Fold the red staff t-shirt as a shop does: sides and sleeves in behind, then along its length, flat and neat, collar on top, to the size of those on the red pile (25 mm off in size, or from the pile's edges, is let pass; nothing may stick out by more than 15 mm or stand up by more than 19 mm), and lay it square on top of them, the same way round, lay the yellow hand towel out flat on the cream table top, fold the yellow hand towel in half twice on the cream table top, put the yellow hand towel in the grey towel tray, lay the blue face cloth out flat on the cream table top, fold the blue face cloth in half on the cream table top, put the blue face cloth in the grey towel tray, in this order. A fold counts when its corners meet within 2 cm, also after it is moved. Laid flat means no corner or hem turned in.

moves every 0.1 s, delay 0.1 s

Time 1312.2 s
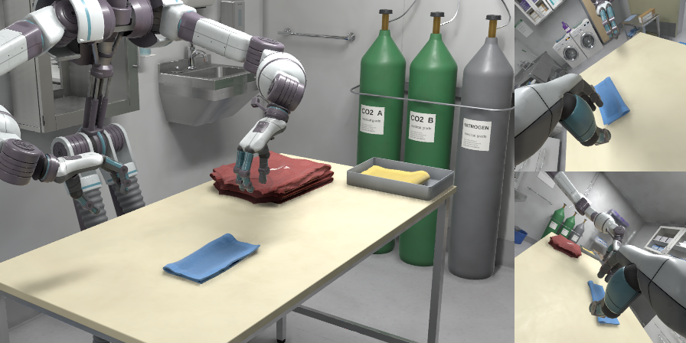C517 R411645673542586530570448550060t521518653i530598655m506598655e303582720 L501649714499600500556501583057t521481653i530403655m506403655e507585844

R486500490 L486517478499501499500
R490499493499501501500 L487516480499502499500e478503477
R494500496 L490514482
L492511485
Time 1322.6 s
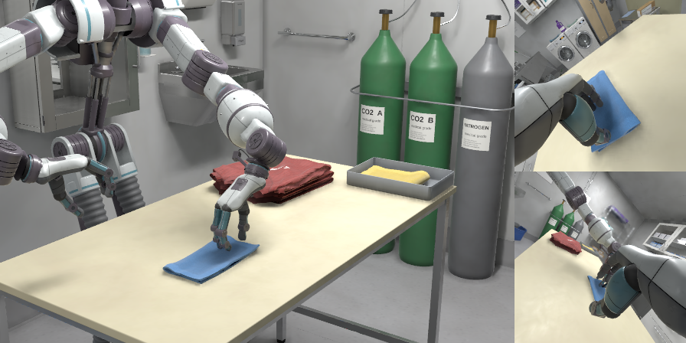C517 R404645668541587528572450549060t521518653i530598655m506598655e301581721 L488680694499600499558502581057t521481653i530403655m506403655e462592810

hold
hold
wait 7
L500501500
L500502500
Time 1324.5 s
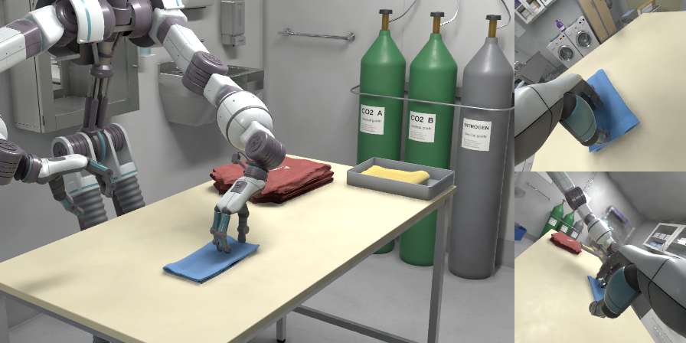C517 R404645668541587528572450549060t521518653i530598655m506598655e301581720 L488682695500600498558502581057t521481653i530403655m506403655e462593810

L500497500e518507512
L498494502500500501500e531511521
L499493503
L498491502
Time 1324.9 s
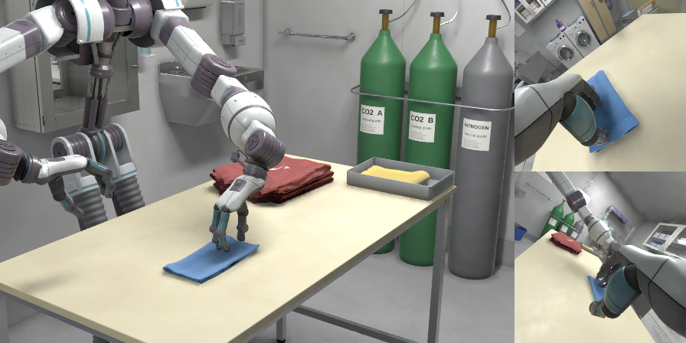C517 R404645668541587528571450549060t521518653i530598655m506598655e301581720 L487680695499600498558502581057t521481653i530403655m506403655e471596816

hold
hold
hold
L500500500
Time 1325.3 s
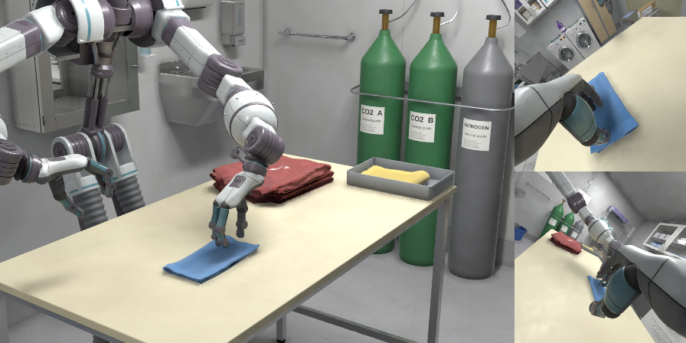C517 R403645668541587528571450549060t521518653i530598655m506598655e301581721 L487679695499600498558502581057t521481653i530403655m506403655e473596818

hold
L501500501
L504500504500499500500 B501499497
L509500508 B501498493
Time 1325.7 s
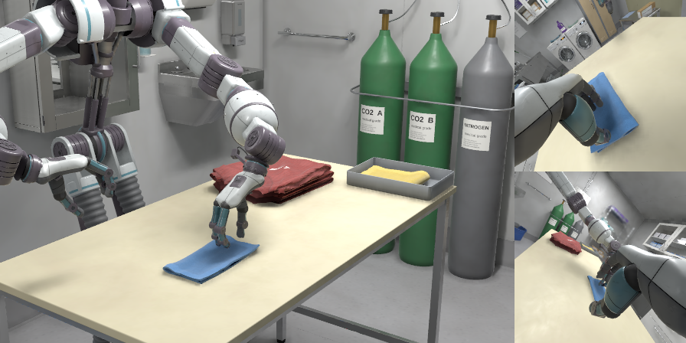C517 R403645668541587528572450549060t521518653i530598655m506598655e301581720 L487679695499600498558502581057t521481653i530403655m506403655e474596818

L515500513500498500500 B502497488
L519500517500497500500 B503496485
L522500521500496500500 B504496482
L522500521500496501500e530503527 B504496481
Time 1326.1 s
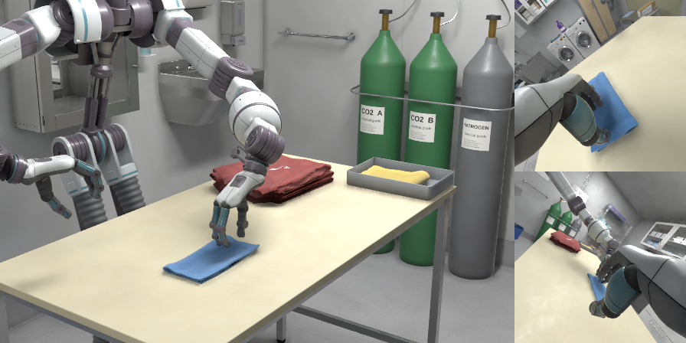C517 R395645665543587526573450546060t521518653i530598655m506598655e296581721 L487679696499600498558502581057t521481653i530403655m506403655e482599821

L522500520500497501500 B504495481
L521500518500497500500 B503495483
L516501515500497500500 B502497486
L511500510 B502498491
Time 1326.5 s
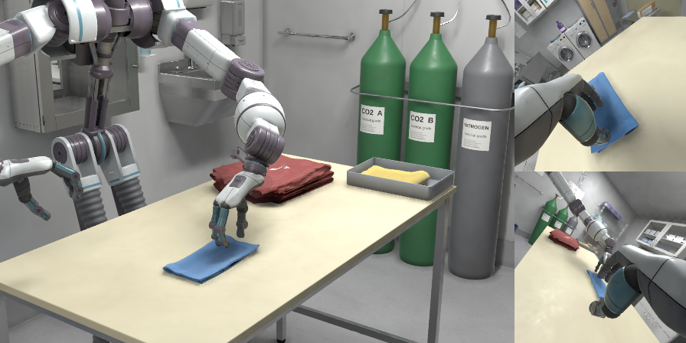C517 R383645661544587524576450542060t521518653i530598655m506598655e287581724 L487679695499600498558502581057t521481653i530403655m506403655e492601824

L506499506 B501499495
hold
hold
hold
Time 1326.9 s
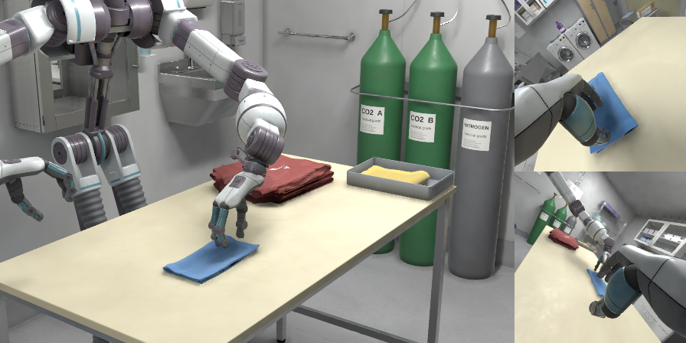C517 R382645661544587523576450541060t521518653i530598655m506598655e285581724 L487679695499600498559502581057t521481653i530403655m506403655e493601824

hold
hold
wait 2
L501503499
L501505498
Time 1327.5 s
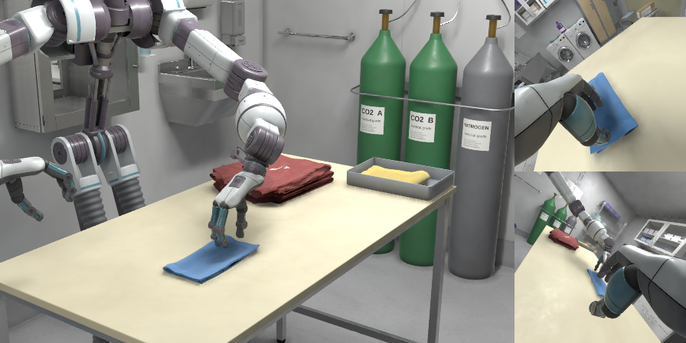C517 R381645661544587523576450541060t521518653i530598655m506598655e285581724 L487679695499600498559502581057t521481653i530403655m506403655e493601824

L501506498
L502505499
L502505499
L501505499
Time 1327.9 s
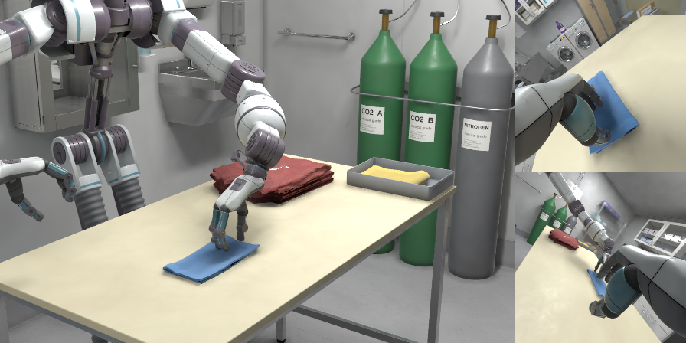C517 R381645661544587523576450541060t521518653i530598655m506598655e285581724 L487681695499600498559502581057t521481653i530403655m506403655e491602822

L500505500
L500504500
L500503500
L500502500
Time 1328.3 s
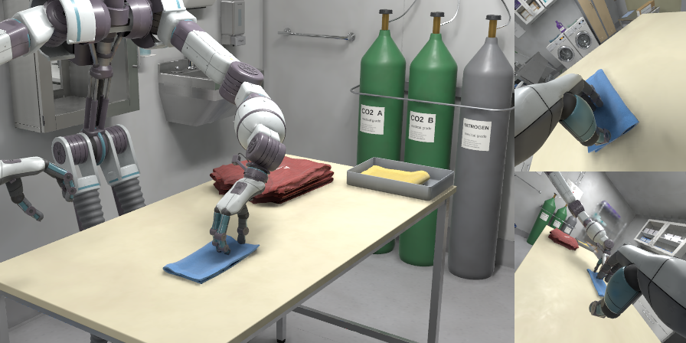C517 R381645661544587523576450541060t521518653i530598655m506598655e285581724 L488683694499600498559502581057t521481653i530403655m506403655e490603822

L500503500
L500503500t501501500
L500500500
hold
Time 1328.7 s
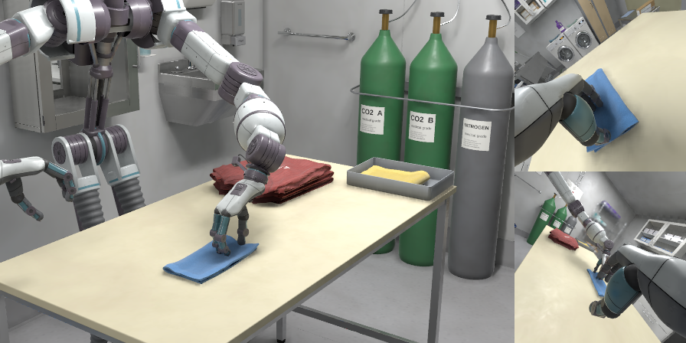C517 R381645661544587523576450541060t521518653i530598655m506598655e285581724 L487684694499600498559502581057t521481653i530403655m506403655e489603821

hold
hold
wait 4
L499500501501499500500t500501499
L498500501
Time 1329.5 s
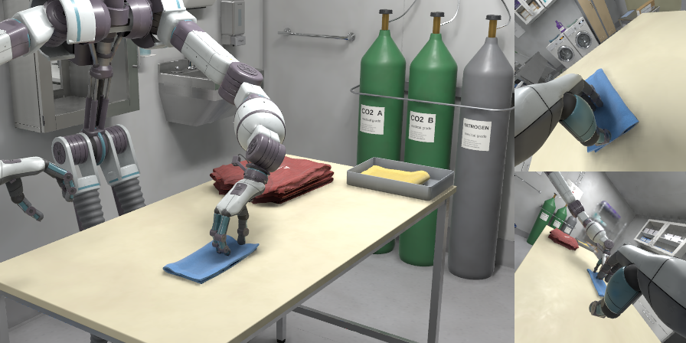C517 R381645661544587523576450541060t521518653i530598655m506598655e285581724 L488684694499600498559502581058t521481653i530403655m506403655e490603821

L497500502
L497501502
L497501502t500500501
hold
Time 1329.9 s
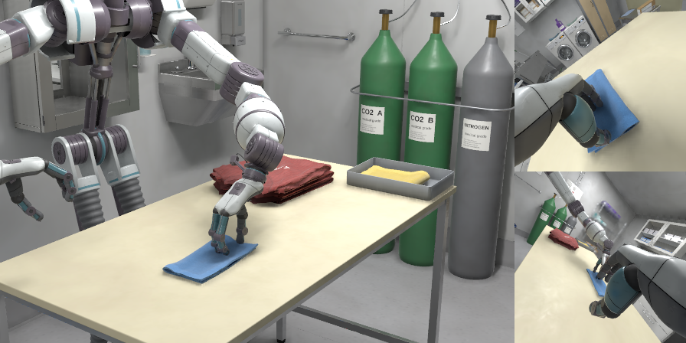C517 R381645661544587523576450541060t521518653i530598655m506598655e285581724 L487684695499600499558501582058t521482652i530403655m506403655e490603822

L498500502t500499501
hold
hold
hold
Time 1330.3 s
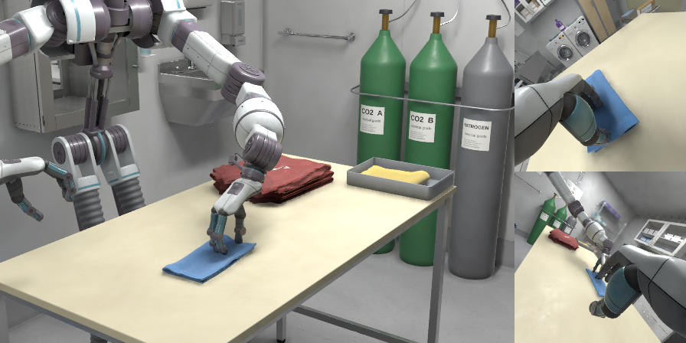C517 R381645661544587523576450541060t521518653i530598655m506598655e285581724 L486683696499600499558501582058t521481654i530403655m506403655e491603823

L500501500
L500502500
L500503500
L500503500t501500499
L500504500
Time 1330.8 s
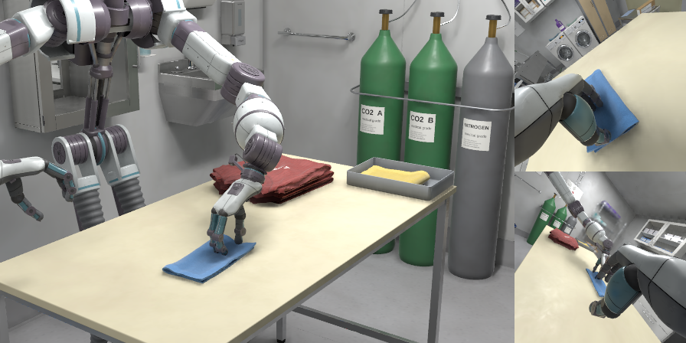C517 R381645661544587523576450541060t521518653i530598655m506598655e285581724 L486684696499600499558501582058t521481654i530403655m506403655e491604823

Li500499500m500500499
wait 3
Lt501499501i499499500
L500503500m500500501
hold
hold
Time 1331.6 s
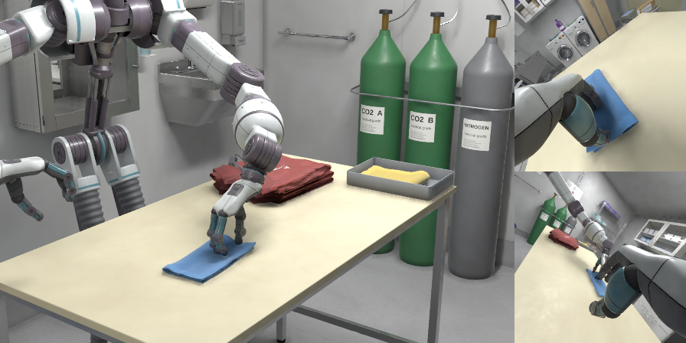C517 R381645661544587523576450541060t521518653i530598655m506598655e285581724 L486684696499600499558501581058t521481653i529403655m506403654e491604823

hold
Lt501498500i501502500m500502500
Lt500495500i501505500m500505500
Lm500505500
Lt500495500i500505500m500505500
L501504500t500495500i500505500m500505500
Li500505500m500505500
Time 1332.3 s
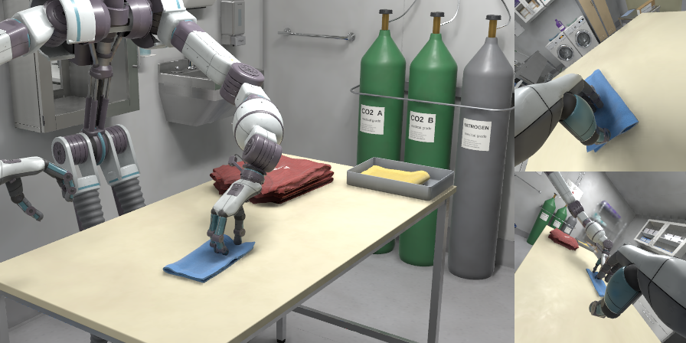C517 R381645661544587523576450541060t521518653i530598655m506598655e285581724 L485684696499600499558501581049t521478654i530408655m506408654e491604823

Lt500495500i500505500m500505500
Lt500495500i500505500m500505500
Lt500494500i500505500m500505500
Lt501494500i500505500m500505500
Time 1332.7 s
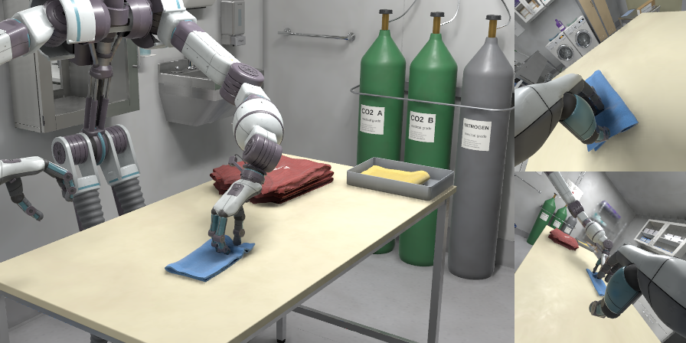C517 R381645661544587523576450541060t521518653i530598655m506598655e285581724 L486684696499600499558501582040t521474654i530414655m506414654e491604823

Lt501494500i500505500m500505500
Lt501494499i500505500m500505500
Lt500493499i500505500m500505500
Li500505500m500505500
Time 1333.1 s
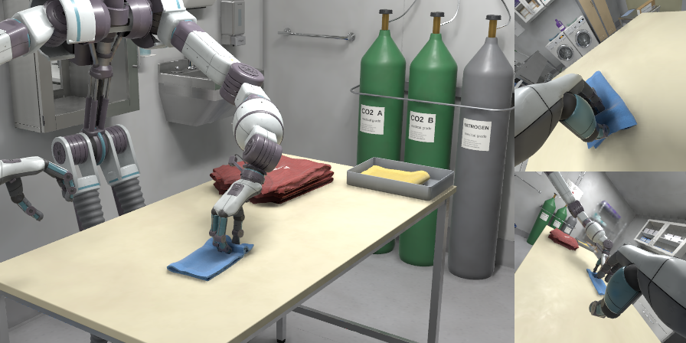C517 R381645661544587523576450541060t521518653i530598655m506598655e285581724 L486684696499600499558501582030t521469654i530419655m506420654e491604823

Lt500496500i500506500m500505500
Lt500496500i500506500m500505500
Lt500496500i500506500m500505500
Lt500495500i500506500m500505500
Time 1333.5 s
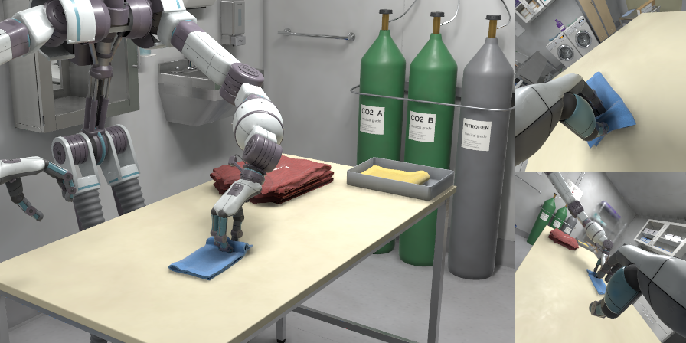C517 R381645661544587523576450541060t521518653i530598655m506598655e285581724 L485684695499600499558502582019t521465653i530425655m506425655e491604823

Lt500495500i500507500m500506500
Lt500494500i500507499m500506499
Lt500494500i500508499m500507499
Lt500499499i500508499m500507499
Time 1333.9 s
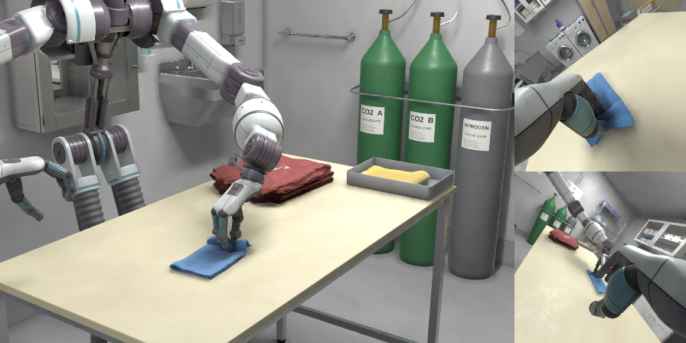C517 R381645661544587523576450541060t521518653i530598655m506598655e285581724 L485684695499600499558502582010t521461654i530431656m506430655e491604823

L501504501t500499499i500503499m500507499
Lt500490498i500506498m500503498
Lt501483496i499509496m501503497
Lt502476494i499510496m501505497
